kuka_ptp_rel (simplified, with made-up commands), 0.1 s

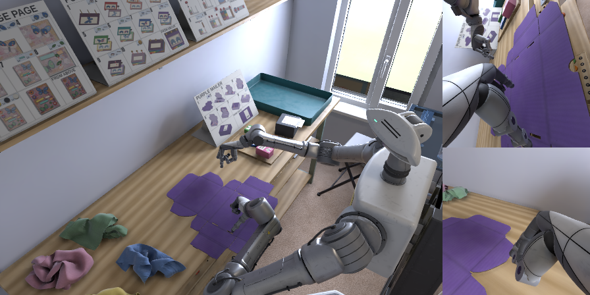R joints 38 33 -26 82 62 -50 19, 771 -175 55, 1 54 -84, 96 23 16, 0, tips 23 48 87, 19 51 134, 7 47 80, -10 43 72. L joints 42 39 -76 124 3 -73 31, 548 52 37, 43 26 -87, -56 83 -4, 73, tips 9 10 133, 16 -112 134, 7 -47 80, -10 -43 71. Torso joints 718. Base. Camera 36 859 1172, 46 -64 -62, -82 -58 -1

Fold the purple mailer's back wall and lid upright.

L: PTP_REL {A1 -0.78, A2 -0.36, A3 -0.26, A4 -0.72, A5 -1.23, A6 0.50, A7 0.34}
